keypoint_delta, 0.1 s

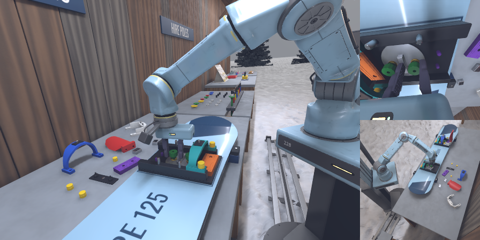R -51 248 478, 0 100 0, -96 0 28, 32. Base. Camera 325, -2 30 95, 100 7 0

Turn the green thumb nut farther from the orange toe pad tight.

R502500499498500500498500499 B500500500
